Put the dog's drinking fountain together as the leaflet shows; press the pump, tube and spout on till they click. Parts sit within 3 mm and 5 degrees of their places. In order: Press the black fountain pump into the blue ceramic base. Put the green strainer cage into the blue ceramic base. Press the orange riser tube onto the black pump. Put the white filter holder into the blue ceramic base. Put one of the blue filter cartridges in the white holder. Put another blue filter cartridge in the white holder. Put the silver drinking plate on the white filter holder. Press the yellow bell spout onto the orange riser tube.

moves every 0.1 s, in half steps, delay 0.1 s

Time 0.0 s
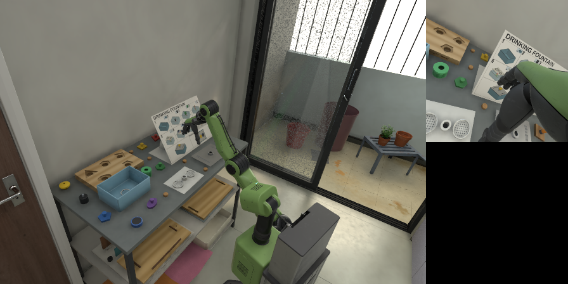C532 R481670536500600500434500575096t515488623i521606624m504606625r487607622e536677493

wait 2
Ri501500500r500489501
Ri502500500m501500500r500458494
Rm502500500r502437467
Rm502500500r503452448
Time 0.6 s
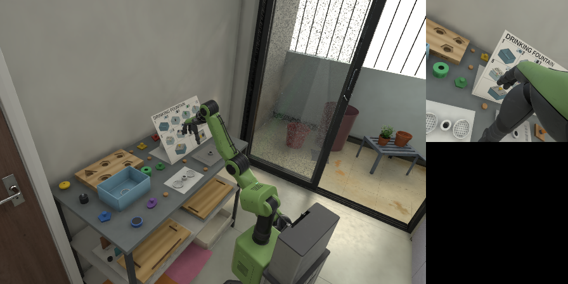C532 R481670536500600500434500575096t515488623i523605624m505606625r487574619e536677493

Ri501500500r502481459
Rr501497481
Rr500499493
Rr500500495
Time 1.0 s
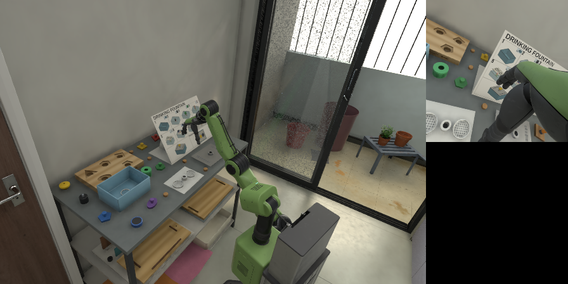C532 R481670536500600500434500575096t515488623i524605624m506606625r490539569e536677493

R500498500
R500492500e500492500
R500484500e499486501
R500478500e499480501
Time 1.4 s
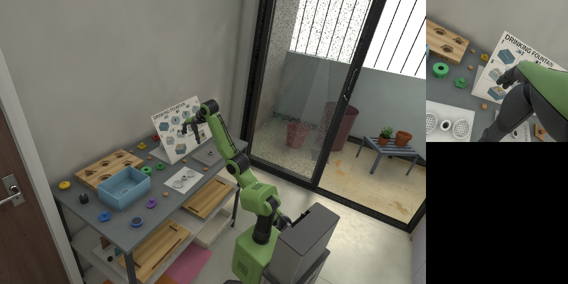C532 R481668536500600500434500575096t515488623i524605624m506606625r490540566e537675493

R500472500e500472500
R500464500e500464500
R500458500e503454497
R500452500e509442487
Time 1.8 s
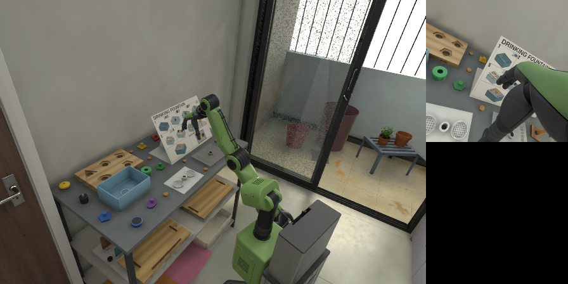C532 R481660536500600500434500576096t515488623i524605624m506606625r490540566e537668493

R500446500e513434482
R499448499e507444490
R497452500e501454499
R497456503e501456499
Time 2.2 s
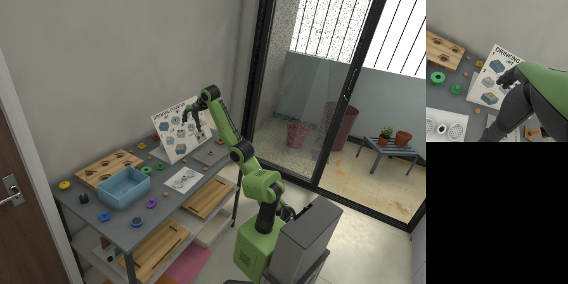C532 R481649536500600501435499576096t515488623i524605624m506606625r490540566e538655491

R499452501e503452497
R500452500e501454499
R499454499e500458500
R499456501e500458500
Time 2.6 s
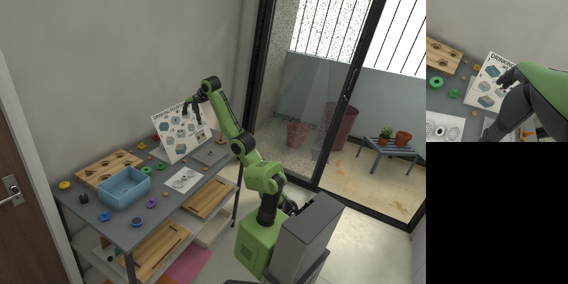C532 R481639536500600501435499576096t515488623i524605624m506606625r490540566e538645491

R499454501e500456500
R500452500e501454499
R500452500e501454499
R497452500e501454499
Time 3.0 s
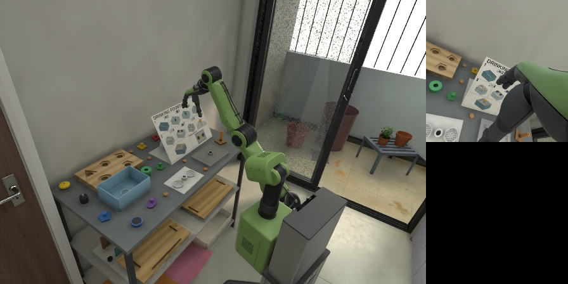C532 R481629536500600501435499576096t515488623i524605624m506606625r490540566e538635491

R497452500e501454499
R499452501e501454499
R499456501e499458501
R499456501e499458501
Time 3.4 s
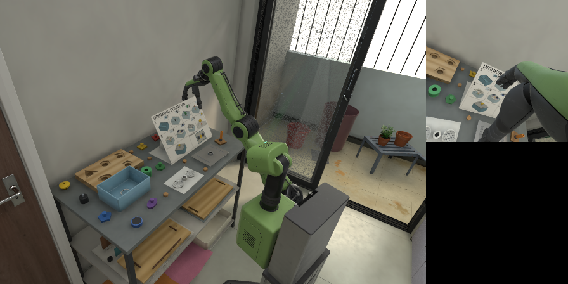C532 R481619536500600501435499576096t515488623i524605624m506606625r490540566e538625491

R499456501e500458500
R500454500e500456500
R500450500e503452497
R500452500e501454499
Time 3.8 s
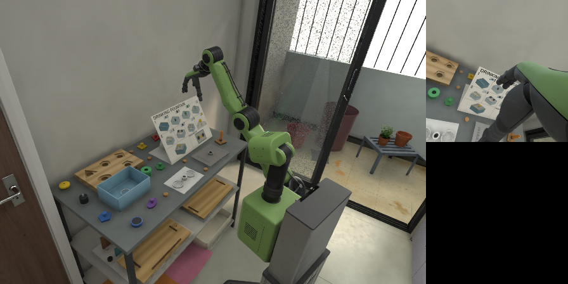C532 R481609536500600501435499576096t515488623i524605624m506606625r490540566e538615491

R499452499e501454499
R497454500e501454499
R499454501e501454499
R499454501e499458501
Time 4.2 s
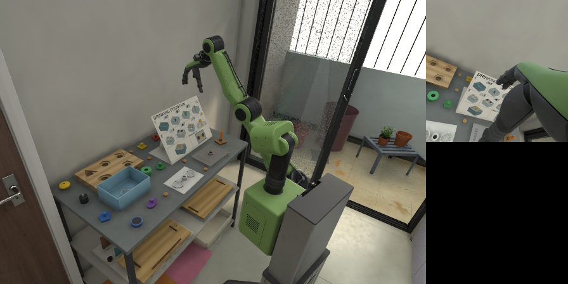C532 R481599536500600501435499576096t515488623i524605624m506606625r490540566e539605491

R500454500e499458501
R500454500e500456500
R497454500e501454499
R497456500e499458501
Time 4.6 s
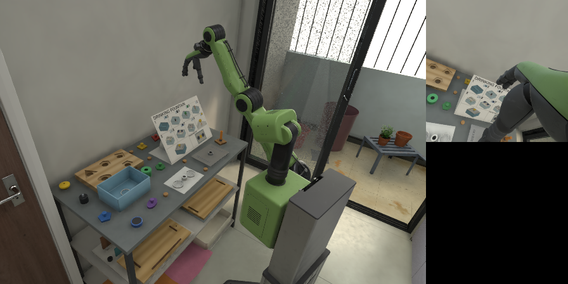C532 R481590536500600501435499576096t515488623i524605624m506606625r490540566e538595491

R500460500e491470510
R500468500e487484518
R499478501e492486509
R500486500e499486501
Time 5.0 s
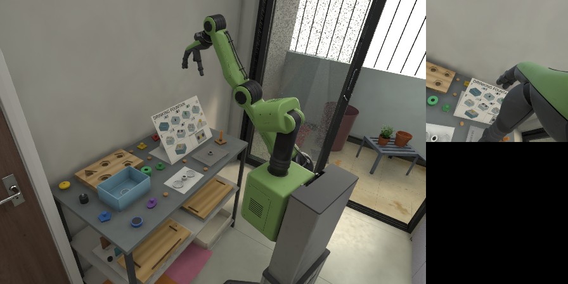C532 R481583536500600500434500575096t515488623i524605624m506606625r490540566e536590493

R501490499e501492499
hold
hold
hold
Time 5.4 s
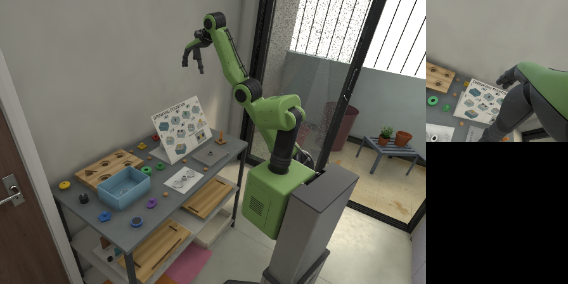C532 R481581536500600500434500575096t515488623i524605624m506606625r490540566e536589493

B500500502
B500500508
B501500517
B501500526
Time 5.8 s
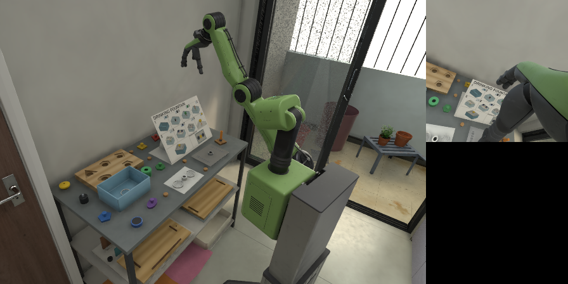C532 R478581534500600500433500574096t515488623i524605624m506606625r490540566e534589493

R496500499 B501500535
R497500497 B501500543
B502500550
B502500556
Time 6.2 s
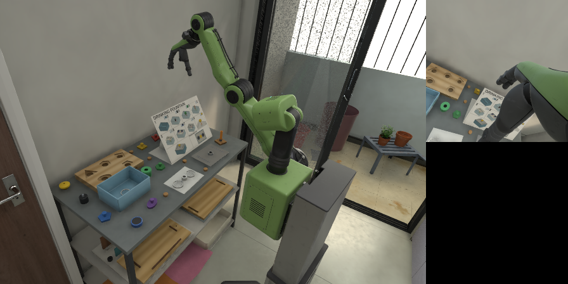C532 R463581522500600500424500565096t515488623i524605624m506606625r490540566e524589488

B502500563
R497500497 B502500569
B503500573
B503500576
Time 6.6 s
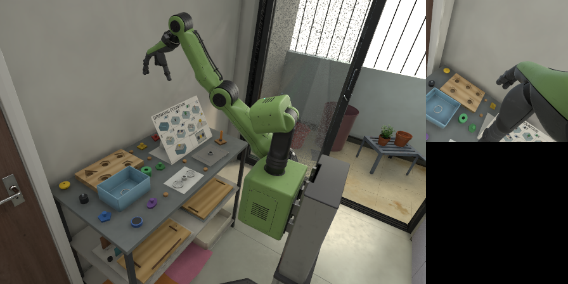C532 R442581499500600500412500548096t515488623i524605624m506606625r490540566e509589478

B503500579
B503500581
B503500581
B502500581
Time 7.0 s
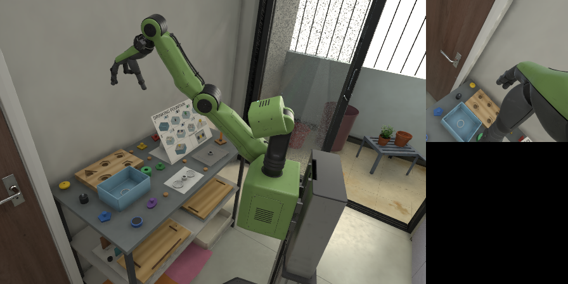C532 R424581467500600500403500525096t515488623i524605624m506606625r490540566e494589463

B502500580
B503500578
B503500575
B503500571
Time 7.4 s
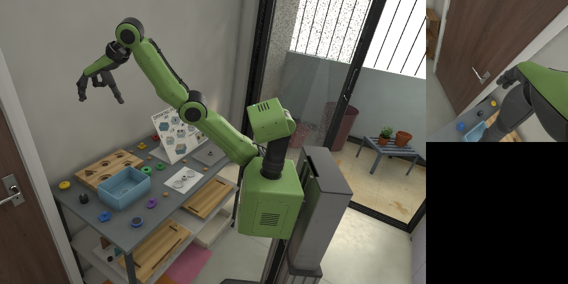C532 R415581437500600500400500504096t515488623i524605624m506606625r490540566e486589450

B502500566
B502500560
B502500553
R500500503 B502500545
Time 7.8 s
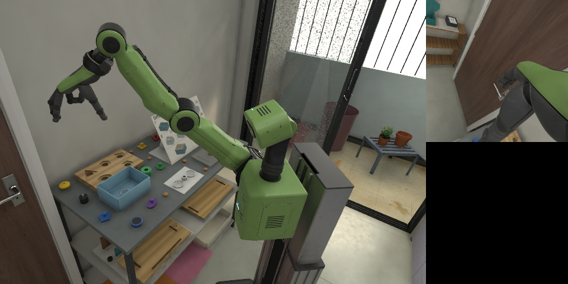C532 R413581405500600500401500483096t515488623i524605624m506606625r490540566e478589430

B501500538
R500500503 B501500530
B501500521
B501500512
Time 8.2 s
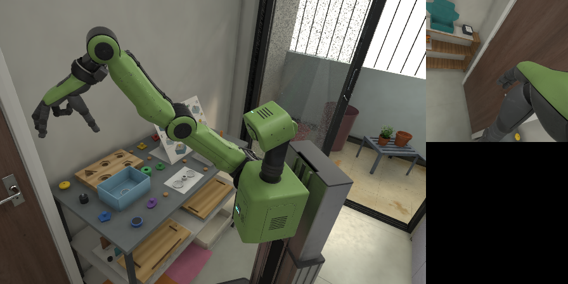C532 R414581391500600500404500474096t515488623i524605624m506606625r490540566e477589422

R499500504
hold
hold
hold
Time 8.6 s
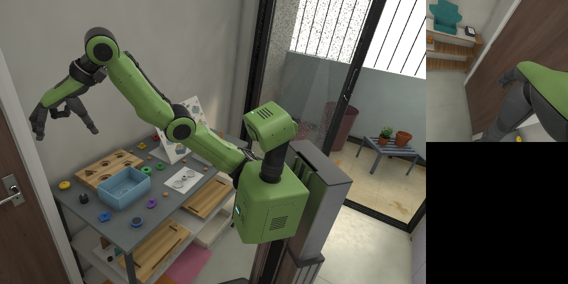C532 R414581390500600500404500473096t515488623i524605624m506606625r490540566e476589422

hold
R489510506497504497500t500502501i500497501m500498500
R478522515494508495500t500510501i500487501m500490500
R464536527492512490500t500511501i500486501m500488500
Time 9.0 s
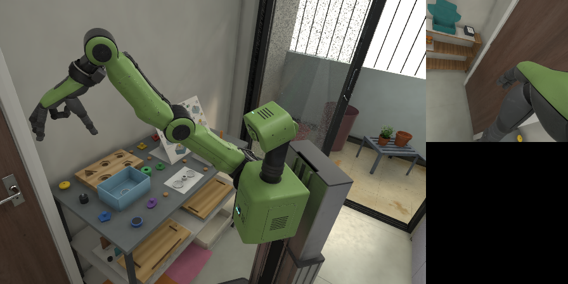C532 R412583391501600499403501475096t515489624i524603625m506605625r490540566e475590422

R452548535490518488500t500513501i500489500m500488500
R445558542488522486500t500512500i500490500m500488500
R441566547488524486500t500510500i500496500m500490500
R441570549488524486500t500504500i500497500m500495500
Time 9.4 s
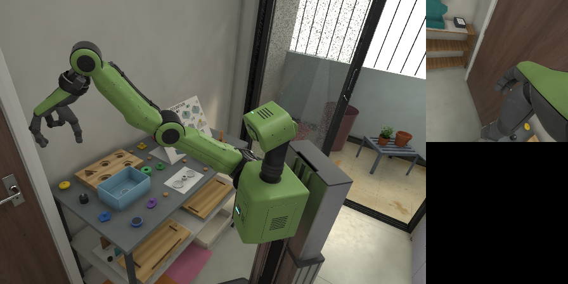C532 R400596400511599489401510491063t515507625i524585626m506586625r490540566e466598427

R443572551490524488500t500504500i500499500
R446572551491524489500t501517499i499491500m500492499r500500498
R447574552491524492500t500505500i500498500m500497500r500500499
R452576553493522493500t500496500m500501500r500500501
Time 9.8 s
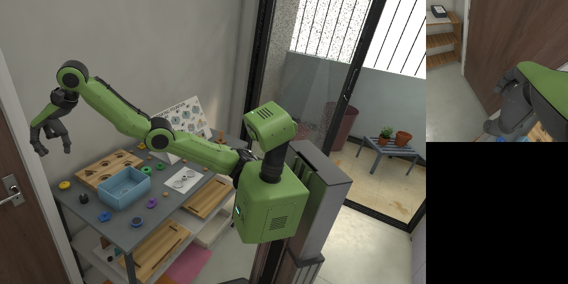C532 R388612410516596479402518508046t516519624i523580626m506580625r490540565e458608434

R454578553493522493500r500500501
R457580553494522495500
R459580554494522495500
R462580554496522496500
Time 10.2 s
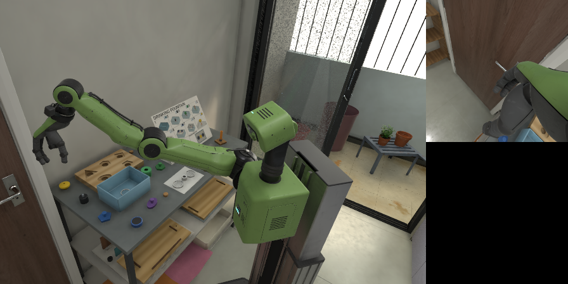C532 R378629421517594471406524523058t515510625i524583626m506584625r490540566e452621440

R466580555497522497500
R469582555499522499500
R470582557499520499500
R473582556500520500500
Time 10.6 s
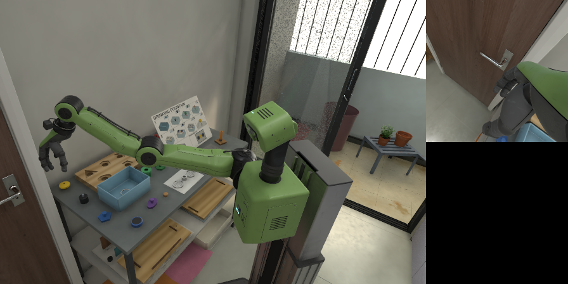C532 R370647433513593467411526538058t515510625i524583626m506584625r490540566e449634446

R477582558501520501500
R479582556501520501500
R480582558503518503500
R483584557503518503500
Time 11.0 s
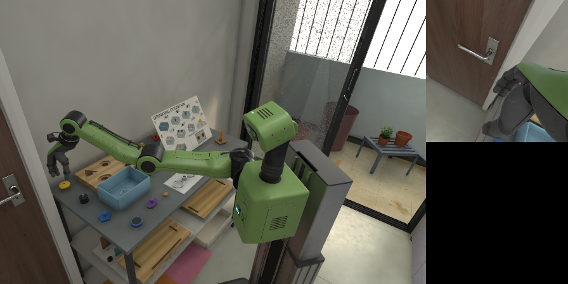C532 R365665446508594466417525551058t515510625i524583626m506584625r490540566e448647452

R486584557504518504500
R489584557504518504500
R490582559505516507500
R493582558505516507500
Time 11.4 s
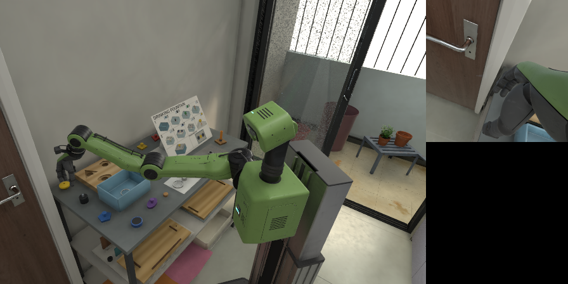C532 R361683459500595469424520562058t515510625i524583626m506584625r490540566e449660458

R494584557505516507500
R497584557505514507500
R498580555505514507500
R502570548505512507500
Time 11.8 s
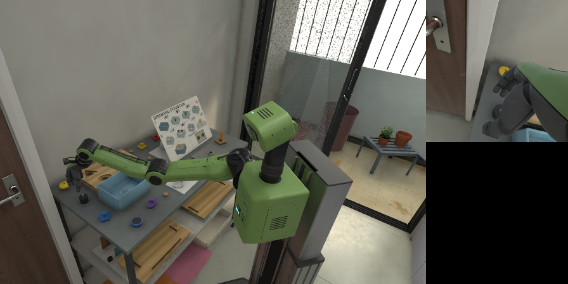C532 R360702471492596472431515571058t515510625i524583626m506584625r490540566e453671464

R505558539506508505500
R504540528504506504500
R501524517
R500510508501502501500
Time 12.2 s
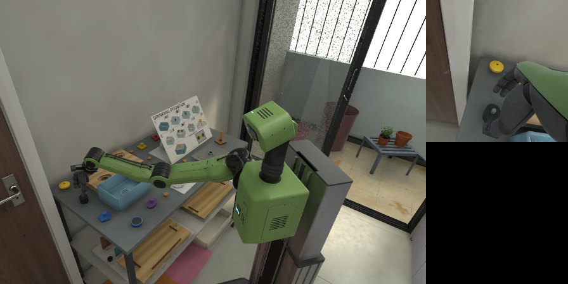C532 R360711478488596475434511574058t515510625i524583626m506584625r490540566e456677467

hold
hold
hold
R499518504501498501500
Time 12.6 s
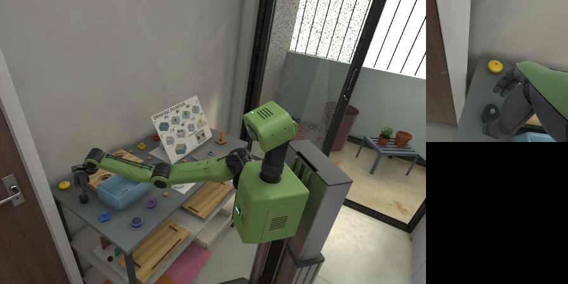C532 R360711478487596475434510574058t515510625i524583626m506584625r490540566e456677468

R498534509
R499546507503498500500
R500546503t500505500i500496500m500496500
R501542499t500506500m500495500
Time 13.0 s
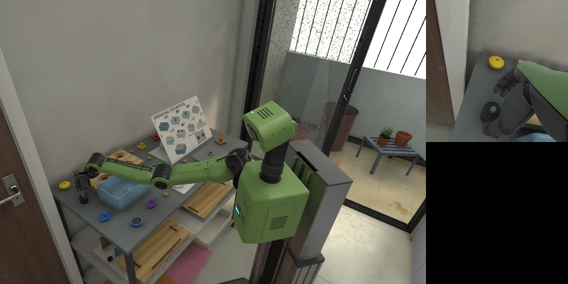C532 R360720480487596477433509573056t515511625i524582626m506583625r490540566e457679468

R500532497i500496500m500495500
R499518499500500500500t500501500i500499500m500499500
R500506500t500508499i500495499m500497499r500500499
Rt500502500i500498500m500498500r501500500
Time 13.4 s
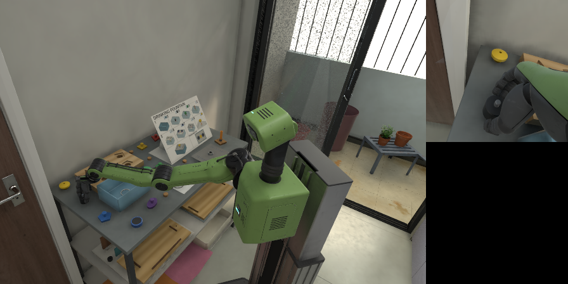C532 R359725480487596476432509573048t515516625i524578626m506579625r490540566e457680467

Rt500506499i500496499m500496499r500500499
Rt500501500i500497500m500498500r500500501
Rt500503500i500495500m500496500
Rt499503501m500497501
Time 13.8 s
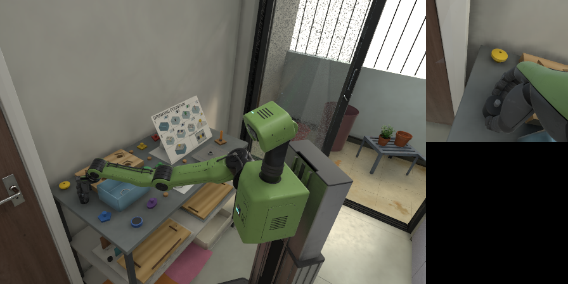C532 R360725480487596476433509573037t516521624i524573625m506574625r490540566e457680467

Ri500496500m500496500
Rt500499500i500495500m500496500
Ri500501500m500495500
Rt501510498i500498499m500498499r500500499
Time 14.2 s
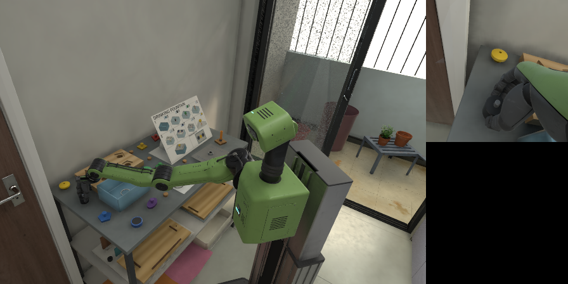C532 R360725480487596476433509573035t515520625i524570626m506570625r490540566e457680467

Rt502523495i499492498m500495498r500500497
Rt501524494i499491498m500494497
Rt501521495i499490498m500491498r500500497
Ri499489498m500490497r500500497
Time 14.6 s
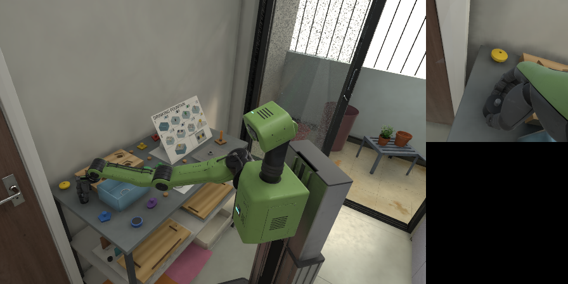C532 R360725480487596476433509573031t515525624i524571625m506571625r490540563e457680467

Rr500500497
Rt502521494i498488497r500500497
Rr500500497
Rt502522493m500489496
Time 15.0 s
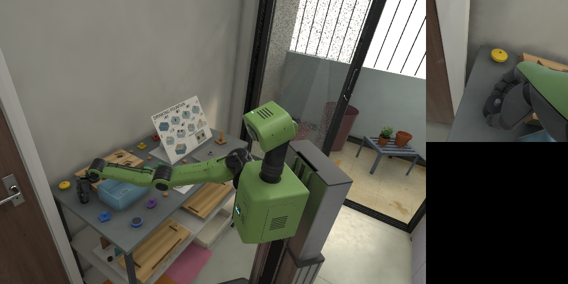C532 R360725480487596476433509573031t515525624i524570625m506571625r490540560e457680467

Rr500501498
R500500497t502523493i498488497r500501498
Rt502524493i498487497
Rm499489496r500501499
Rt503525492m499488496
Ri499486496r500502499
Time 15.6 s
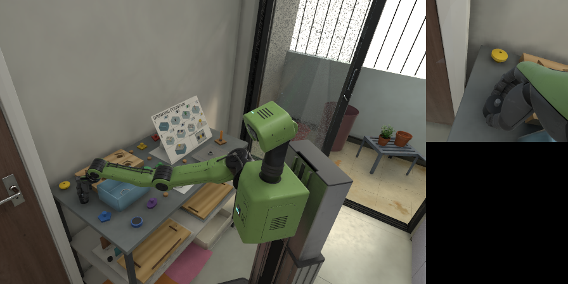C532 R360725479487596476432509573030t515525624i524570625m506571625r490542556e457680467

hold
R500492500t503526492
R500476500t503527491i498486496m500487496
R500458494
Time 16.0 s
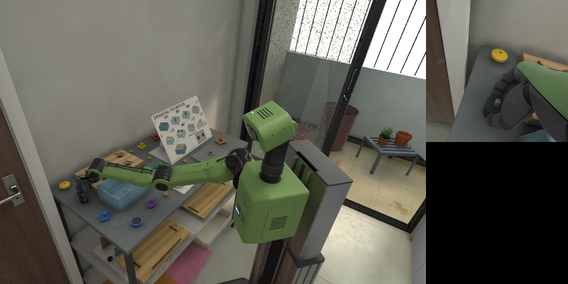C532 R360723479487596476433509573030t515525624i524570625m506571625r490544556e457680467

R501444484500498500500t503528491
R503438464500492500500
R503438438501486499500
R506446416500480497500
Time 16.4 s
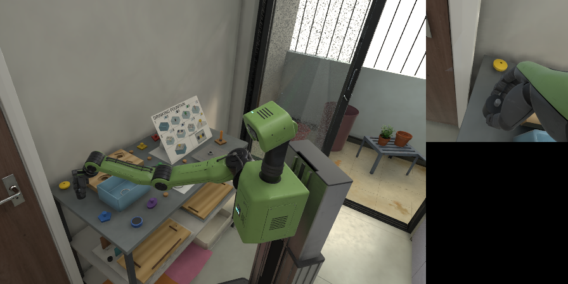C532 R360710472489596476428509569030t515525624i524570625m506571625r490544556e456679465

R507456406500478497500
R508466402500476500500
R509474398500474500500
R512478397499474499500
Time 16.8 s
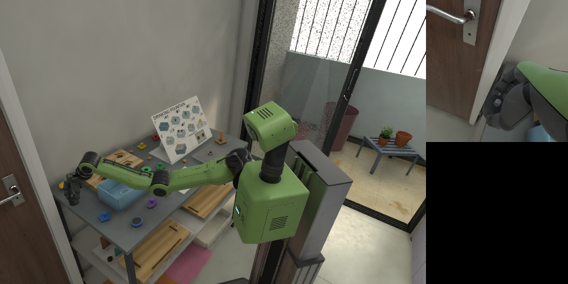C532 R363703451494597475417509555030t515525624i524570625m506571625r490544556e456681456

R513478396500474500500
R515480397499474501500
R516482399499474501500
R515480406499476501500
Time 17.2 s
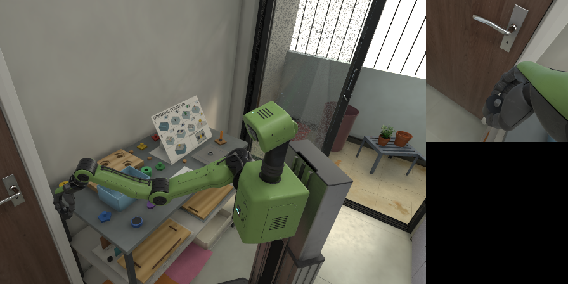C532 R367698429499596473408509538030t515525624i524570625m506571625r490544556e456682446

R513480420497480503500
R511486440499484501500
R508492459499488501500
R504494474
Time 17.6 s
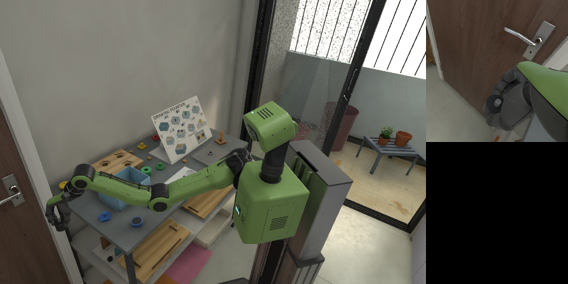C532 R370695415500596473404508526030t515525624i524570625m506571625r490544556e457682439

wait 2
R501498499
hold
B500500498
B499500490
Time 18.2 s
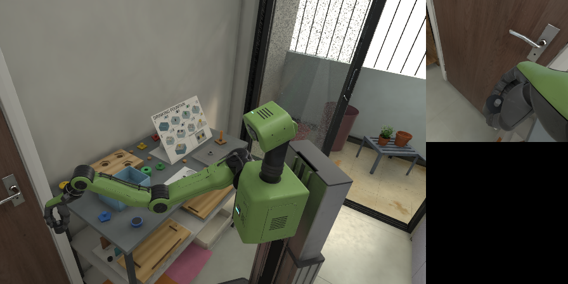C532 R370695414500596472404508525030t515525624i524570625m506571625r490544556e457682438

R500500500 B498500477
R502500504 B498500465
B497500454
B496500445
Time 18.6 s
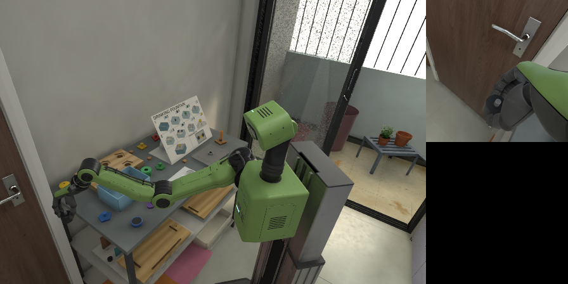C532 R372695433498596472407508535030t515525624i524570625m506571625r490544556e461682449

R501498501 B495500438
B495500432
B495500427
B495500423
